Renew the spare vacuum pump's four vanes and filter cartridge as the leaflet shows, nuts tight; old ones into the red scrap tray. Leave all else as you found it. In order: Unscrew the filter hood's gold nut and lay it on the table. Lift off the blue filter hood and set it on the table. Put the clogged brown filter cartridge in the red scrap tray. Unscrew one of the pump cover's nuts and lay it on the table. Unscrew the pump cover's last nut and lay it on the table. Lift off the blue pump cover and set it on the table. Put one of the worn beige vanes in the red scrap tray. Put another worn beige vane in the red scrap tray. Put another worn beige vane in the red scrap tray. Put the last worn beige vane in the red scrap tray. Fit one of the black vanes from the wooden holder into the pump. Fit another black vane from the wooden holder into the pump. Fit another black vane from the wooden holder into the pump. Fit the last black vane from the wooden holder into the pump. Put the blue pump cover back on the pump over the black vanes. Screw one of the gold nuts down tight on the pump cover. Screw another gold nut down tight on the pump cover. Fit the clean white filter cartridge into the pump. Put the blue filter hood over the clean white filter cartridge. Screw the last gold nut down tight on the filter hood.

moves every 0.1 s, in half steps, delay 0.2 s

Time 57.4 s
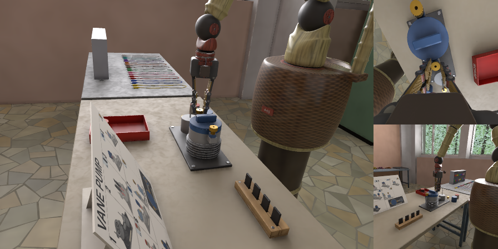C525 R519589477500600500401500485024e567429502

R501498503501376503500
R501498503500378500500
R501498503500378500500
R501498503502386501510
R501498503501428503500
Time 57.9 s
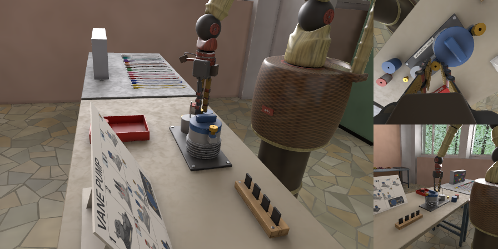C525 R519589477500600500460500408024e567429502

R501498503499472502500
hold
hold
hold
hold
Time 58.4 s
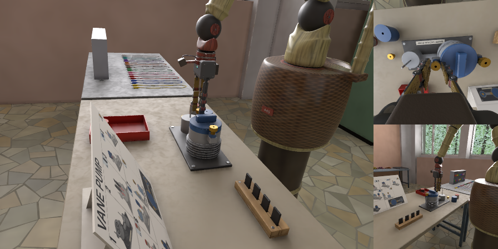C525 R519589477500600500525500403034e567429502

hold
R501498503500550500500
R501498503500600500500
R501496503498620499500
R501496503498622499500
R501498503498624499500
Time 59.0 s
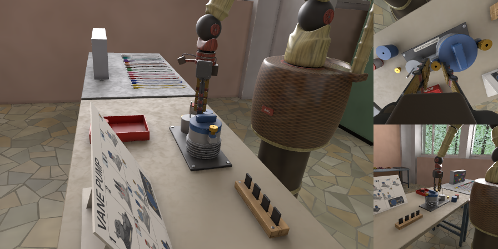C525 R519589477500600500479500402034e567429502

R500498500500622500500
R500496500500622500500
R502496501498622499500
R503498503498622499500
R501498503500622500500
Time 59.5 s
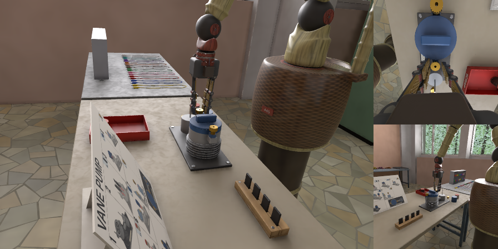C525 R519589477500600500403500477034e567429502

R499496502500622500500
R501496503498624499500
R501498503498624499500
R501498503498622499500
R502496501500622500500
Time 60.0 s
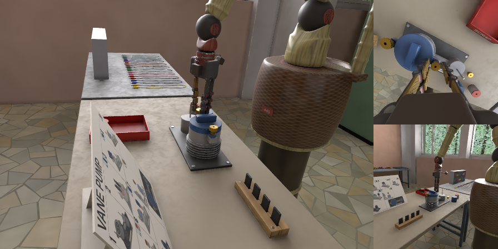C525 R519589477500600500438500578034e568429502

R502496501500622500500
R502498501498622499500
R501498503498622499500
R501496503498622499500
R501496503500612500466
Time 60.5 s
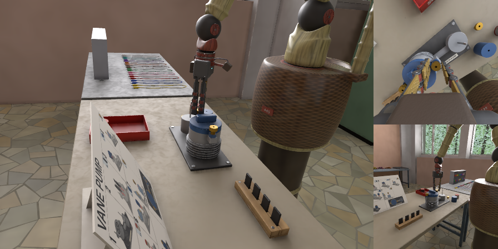C525 R519589477500600500543500590034e567429502

R503498503500572500500
R502498501500528500500
hold
hold
hold
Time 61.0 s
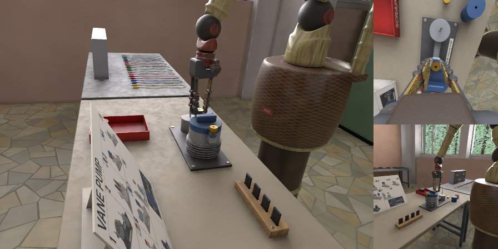C525 R519589477500600500590500545031e567429502

hold
hold
hold
R499496502499450502500
R499496502499400502500
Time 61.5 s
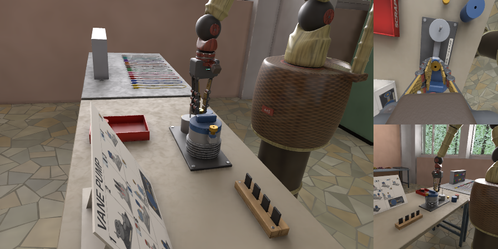C525 R519589477500600501589499545024e567429502

R499496502499380502500
R500496500499378502500
R500496500499378502500
R500496500500378500500
R500496500500376500500
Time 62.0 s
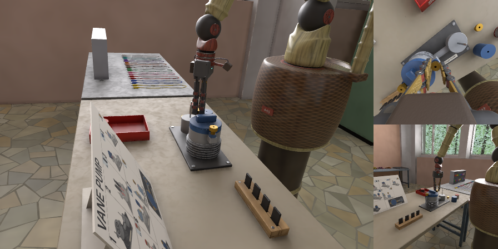C525 R519589477500600500519500598024e567429502

R502496501500376500500
R502496501499378502500
R502496501499378502500
R502496501502378501500
R502496501502378501500
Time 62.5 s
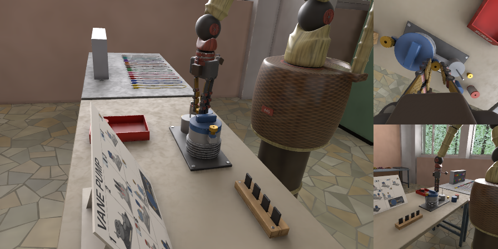C525 R519589477500600499420500560024e567429502

R501496503501376503500
R501496503499376502500
R501496503499378502500
R501498503501378503500
R501498503501378503500
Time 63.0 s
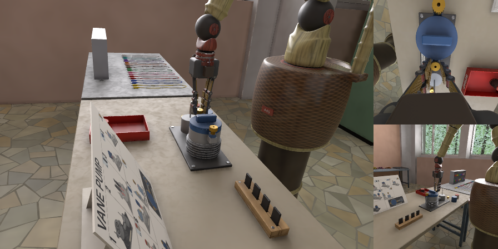C525 R519589477501600500412500453024e567429502

R501498503501378503500
R500498504500378500500
R500498504500386500510
R500498504499428502500
R499498504499472502500
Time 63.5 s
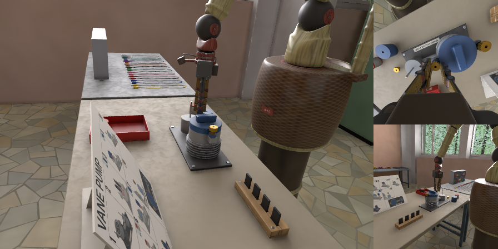C525 R519589477501600500503500400024e567429502

hold
hold
hold
R504496501
hold
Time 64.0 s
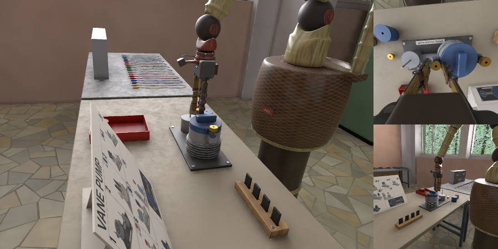C525 R519589477500600500525500403034e567429503

hold
hold
hold
R501498503500550500500
R501498503500600500500
R501496503500620500500
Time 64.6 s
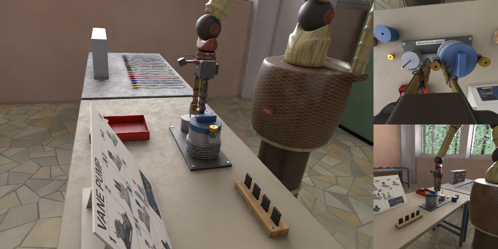C525 R519589477500600500525500403034e567429503

R502496501498622499500
R502496501498622499500
R501498503500622500500
R499498502500622500500
R502498501498622499500
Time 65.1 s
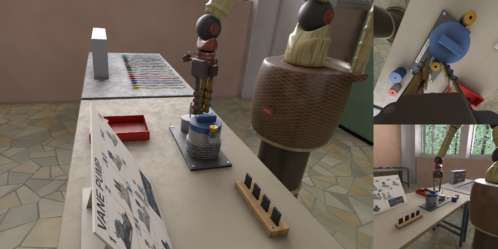C525 R519589477500600500430500429034e568429503

R501496503498622499500
R501496503498624499500
R501496503500624500500
R501498503500622500500
R502498501498622499500
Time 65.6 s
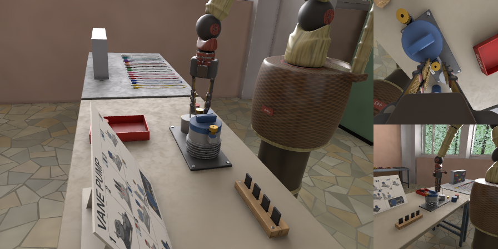C525 R519589477500600500402500521034e568429503

R502498501498622499500
R501496503498622499500
R501496503498622499500
R501496503500622500500
R502498501500622500500
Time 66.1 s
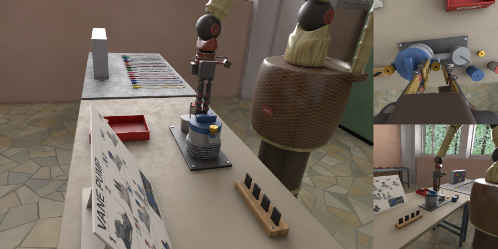C525 R519589477500600500488500599034e567429502

R502498501498622499500
R501498503498622499500
R501496503498622499500
R502496501500614500466
R502496501500572500500
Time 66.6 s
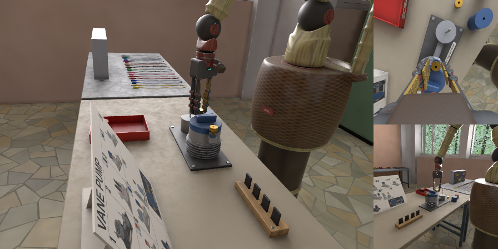C525 R519589477500600500585500553034e567429502

R502498501500528500500
R501498503
hold
hold
hold
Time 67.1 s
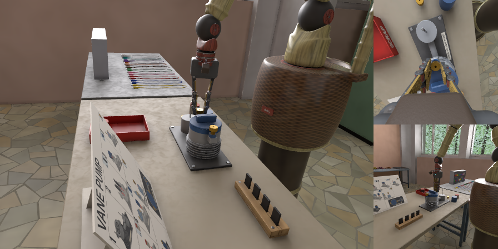C525 R519589477500600500600500501025e567429502

hold
R499496502499450502500
R499496502499400502500
R499496502499378502500
R499496502499376502500
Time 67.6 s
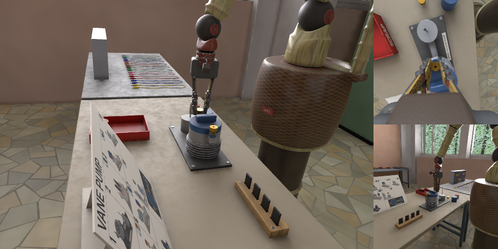C525 R519589477501600500600499504024e567429502

R499496502499376502500
R499496502499378502500
R499496502499378502500
R499496502499378502500
R500496500499378502500
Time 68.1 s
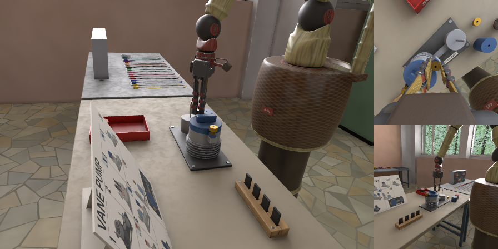C525 R519589477500600500530500595024e567429502

R500496500501378503500
R500496500501376503500
R500496500500376500500
R502496501502378501500
R502496501501378503500
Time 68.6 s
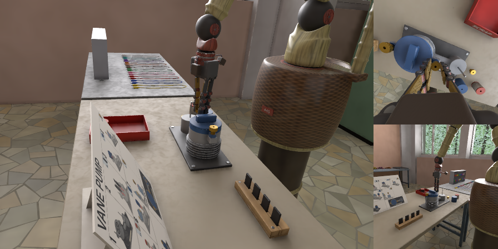C525 R519589477500600500427500568024e567429502

R502496501499378502500
R501496503499378502500
R501498503501376503500
R501498503501376503500
R501498503499378502500
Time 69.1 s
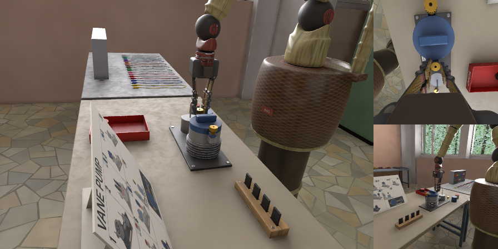C525 R519589477501600500407500464024e567429502

R501498503500378500500
R501498503502378501500
R501496503501386503500
R501492503499428502500
R501486503500472500500
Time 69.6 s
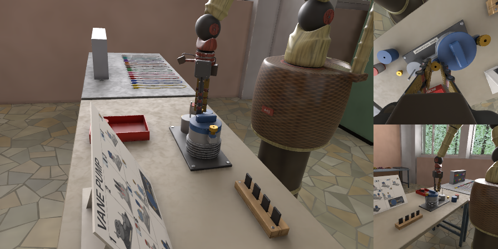C525 R519589477500600500493500400024e567429502

hold
hold
hold
R501474503500512500500
R503450503500528500500
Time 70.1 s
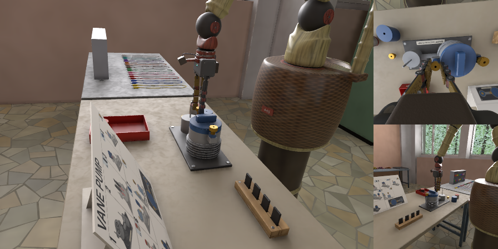C525 R519587477500600500525500403024e568428503

R514430501497560501500
R534430500498588499500
R558454495500602500500
R580486493501606498500
R589508492499606497500
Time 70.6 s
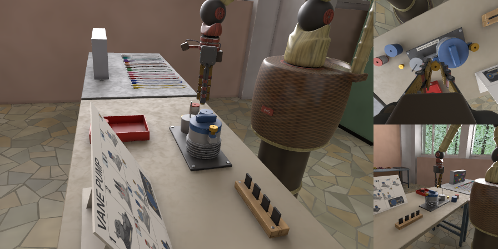C525 R522575477499600499484499401024e577420506

R586514493499606497500
R579530494499606497500
R568548496498606499500
R548566497498606499500
R530578499496606499500
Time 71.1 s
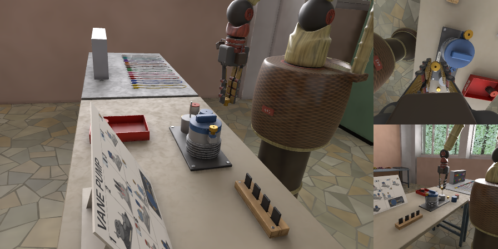C525 R544577474499600501410500457024e587417505

R517584500496606499500
R510586502498606499500
R510586502498606499500
R509584504498602499500
R505574504499574502500
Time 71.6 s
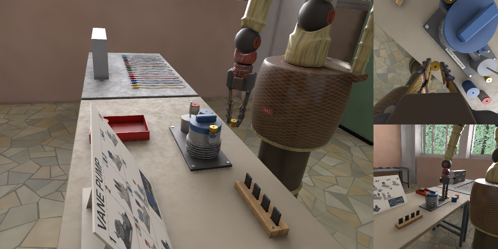C525 R551598473500600500414500551024e578430495

R501564503499542502500
R501546503497520501500
R499530502
R499512502500500500500
hold
